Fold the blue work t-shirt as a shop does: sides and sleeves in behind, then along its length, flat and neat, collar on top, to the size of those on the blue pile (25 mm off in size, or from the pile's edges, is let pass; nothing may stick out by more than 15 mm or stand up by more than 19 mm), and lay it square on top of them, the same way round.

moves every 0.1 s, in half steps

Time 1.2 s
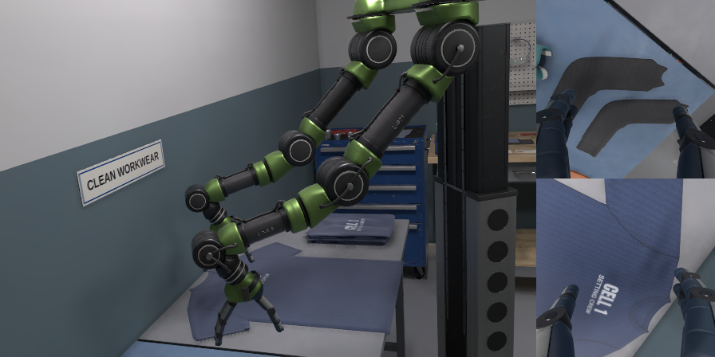C515 R452672643500600500402500481126t500425646i512574647m488574647e516587655 L473672534500600500598500519126t500575645i512426647m488426647e537587547

hold
hold
hold
hold
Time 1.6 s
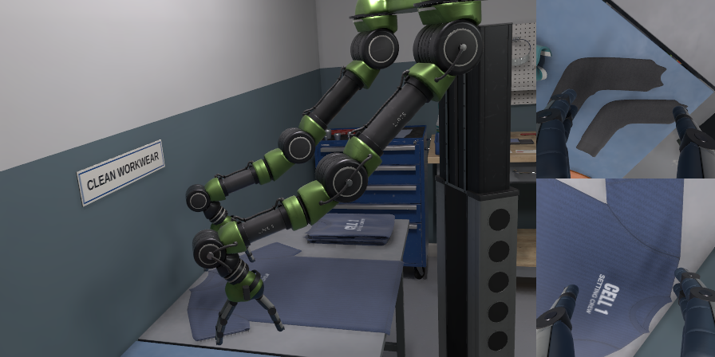C515 R452672643500600500402500481126t500425646i512574647m488574647e515585655 L473672535500600500598500519126t500575645i512426647m488426647e536585547

R504496500
hold
hold
hold
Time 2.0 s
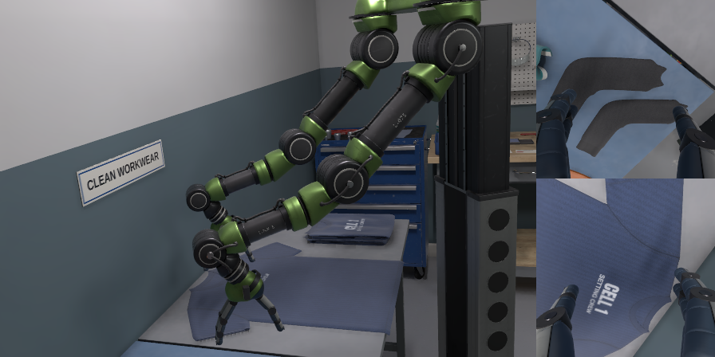C515 R453672643500600500402500481126t500425646i512574647m488574647e515586655 L473672535500600500598500519126t500575645i512426647m488426647e536586547

hold
hold
R494502504498498504500t500505500i500495500m500495500 L488504512496498506500t500495500i500505500m500505500
R488502510498496508500t500512500i500488500m500488500 L478508526492498514500t500488500i500512500m500512500
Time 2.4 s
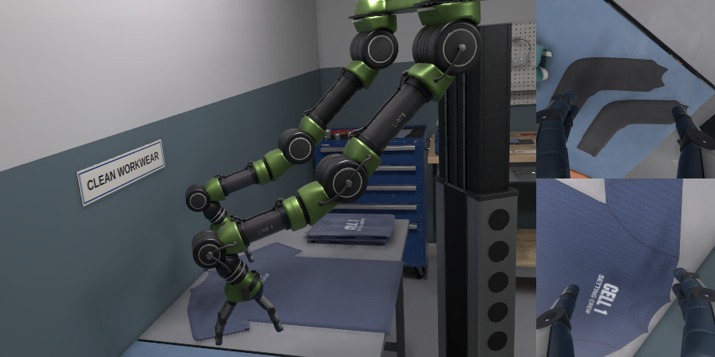C515 R452672643499600500402499481126t500428646i512571647m488571647e515585655 L472673535499600499598501519126t500572646i512429647m488429647e536585547

R482504516496494512500 L468510540488496520500t500488500i500512500m500512500
R478504518496492514500t500511499i500490499m500490499 L466510548486494522500t500489500i500511500m500511500
R476504520496490514500t500511500i500489500m500489500 L463510554486494524500t500489500i500511500m500511500
R476504522496490514500t500511500i500489500m500489500 L463512558488492524500t500489500i500511500m500511500
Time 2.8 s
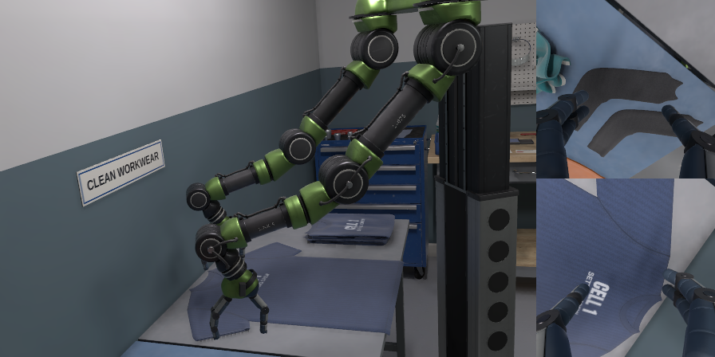C515 R448673646493600497403492476096t500443646i512556647m488556647e515586657 L466675543488599491597514522096t500557646i512444647m488444647e537587552

R476502524498490512500t500512500i500488500m500488500 L465510564488492524500t500489500i500511500m500511500
R478502524498490512500t500511500i500489500m500489500 L467508570488490524500t500489500i500511500m500511500
R478500526498488512500t500511500i500488500m500488500 L473506576490490522500t500489500i500511500m500511500
R480500528498488512500t500503500i500497500m500497500 L475504582492488524500t500495500i500505500m500505500
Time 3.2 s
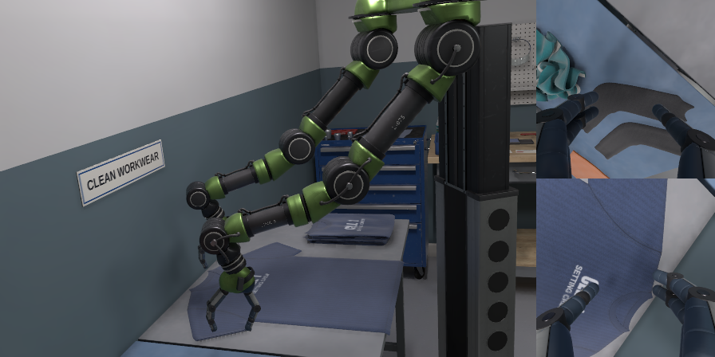C515 R443674650486599495405486471070t500456646i512543647m488543647e515586659 L460676553476596484593527525070t500544646i512457647m488457647e540590558

R480500530498486512500t500515498i500489499m500489499 L479502586492488524500t500491499i500507499m500507499
R480502532498486512500t500505500i500496500m500496500 L485502590494486524500t500497500i500503500m500503500
R482502532500486512500t500513498i500489499m500489499 L491502594496486522500t500492499i500506499m500506499
R482500534500484510500t500497500i500500501m500500501 L495500598498484522500t500480496i500516498m500516498
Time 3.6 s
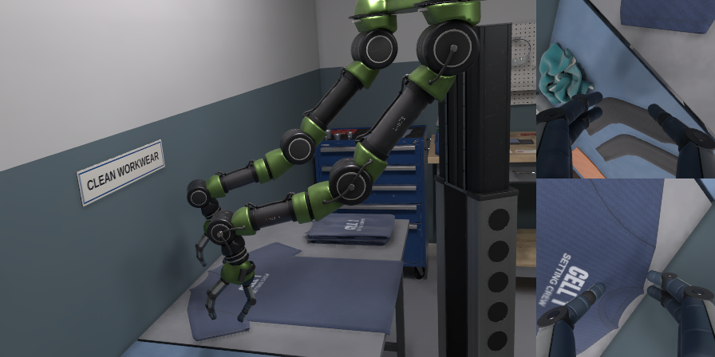C515 R440674654481598493409480465055t500464645i512537646m488537646e516587661 L457677566467592479587538530061t500539645i512461646m488461646e543593565

R484498536500484510500i500501500m500501500 L503500602498484520500t500494499i500505500m500505500
R484498538500482510500 L507498604500484520500t500505501i500497501m500497501
R486498538502482510500t500498501 L515498606502484520500
R488498540502482508500i500501500m500501500 L521498608504482520500
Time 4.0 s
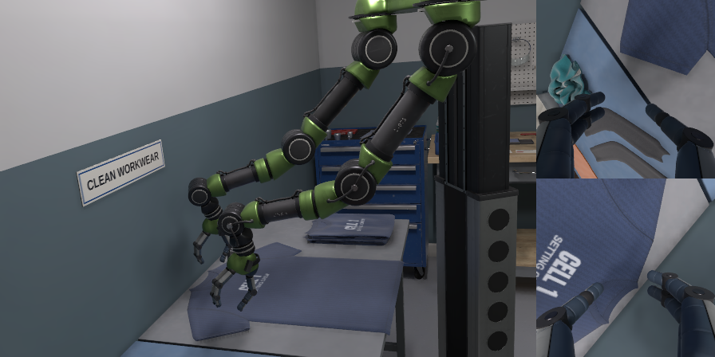C515 R437675660477597491413475456059t500461645i512537647m488537647e516588663 L457677582459588475580548537055t500536645i512464647m488464647e548595572

R488496540502482508500 L527496610506482518500i500498500m500498500
R490496542502482506500 L535496612508482518500
R492496542504482506500 L543496612508482516500
R494496544504482506500 L551498611510480514500
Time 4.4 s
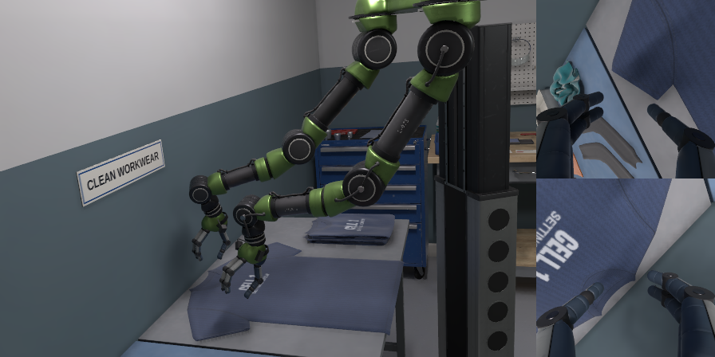C515 R434674667475596489419473448059t500461646i512538647m488538647e517588666 L462676600453584473570554547059t500539646i512462647m488462647e554598577

R496496544504480506500 L557498611512480512500
R496496546504480504500 L563498609514480510500
R498498546506480502500 L571496609514480510500
R500498546506480502500 L577496607516480508500
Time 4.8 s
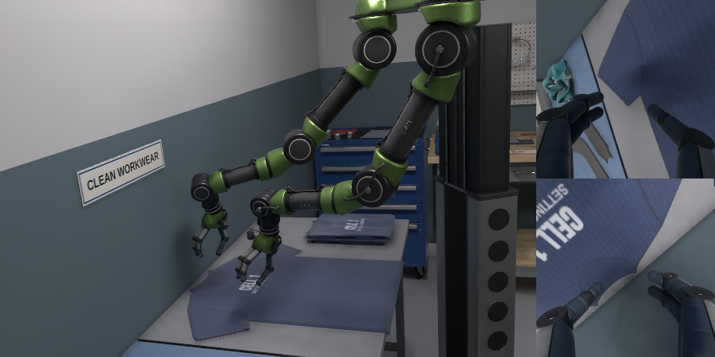C515 R433674674474596489426472439059t500461646i512538647m488538647e517589669 L471676618451583472561555558059t500539646i512462647m488462647e561601582

R502496546506480502500 L583498603516480506500
R502496546506480502500 L587498601518482504500
R504496546506480500500 L595498597518482502500
R504494548508480500500 L599498595518482500500
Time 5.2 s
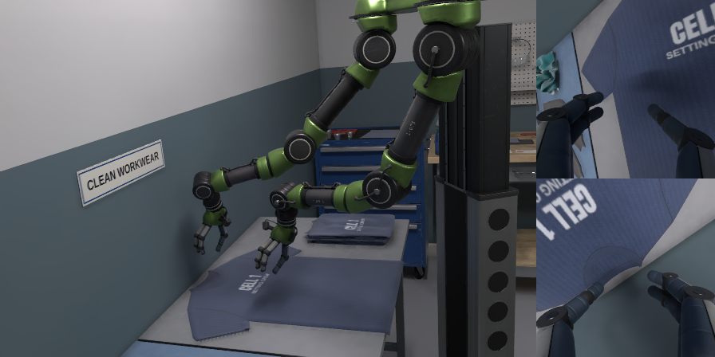C515 R433674683475596488435474429059t500461646i512538647m488538647e518589671 L486676636452584475551550570059t500539646i512462647m488462647e569604584

R506494548508480500500 L603498589518482498500
R508494548508480500500 L607498585520482496500
R510496548508480498500 L611498581520482494500
R512496548508482498500 L615498577520482492500
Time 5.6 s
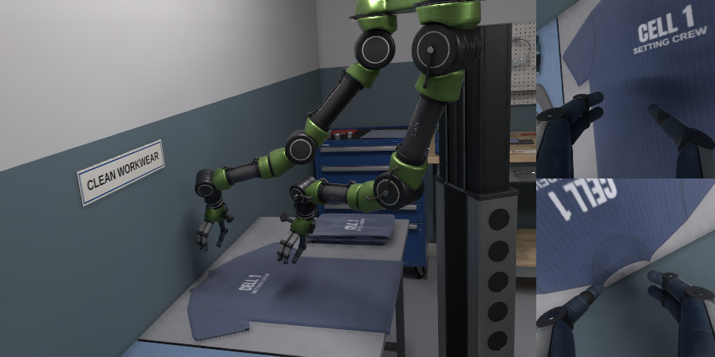C515 R433674690476597489442477422059t500461646i512538647m488538647e519590674 L501676649456587478546543578059t500539646i512462647m488462647e577606585

R512496546508482496500 L617498571518484490500
R514494546508482496500 L619498567518484488500
R514494546508482496500 L619496561518486488500
R514494544508482496500 L619496557518486486500
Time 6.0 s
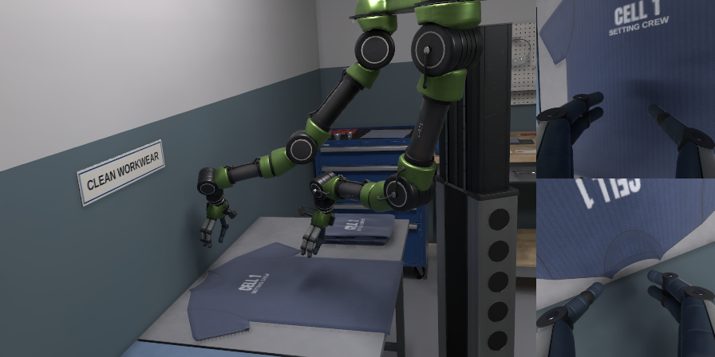C515 R435673699480598491451482415059t500461646i512538647m488538647e520591676 L522676661463592484540531586059t500539646i512462647m488462647e583608584

R516494544508484494500 L621494551516486486500
R516494544508484494500 L622494545516486484500
R518494544508484494500 L620494541516488482500
R518494542508484494500 L618494535514488482500
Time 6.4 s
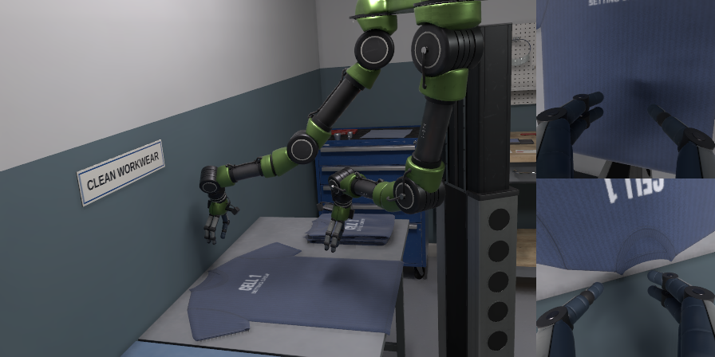C515 R438673706484598494458487410059t500461646i512538647m488538647e521591678 L541675669472595490535520591059t500539646i512462647m488462647e589609582

R518494540508486494500 L616492531514490482500
R516494540508486494500 L614492527512490482500
R516494538508488494500 L610492523510490482500
R518494536508488492500 L606490519510490482500
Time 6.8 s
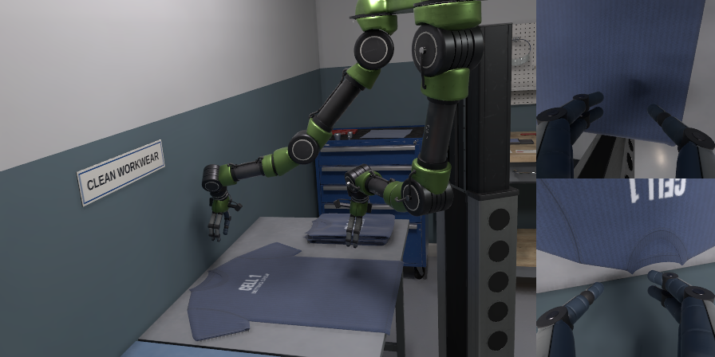C515 R440672712487599497465492407059t500461646i512538647m488538647e522592680 L559674674482598494531511594059t500539646i512462647m488462647e593610580

R518494534506488492500 L602492515508492482500
R518494532506488492500 L598490511508492482500
R518494530506490494500 L592490507506494482500
R518494528506492494500 L588490503506494482500
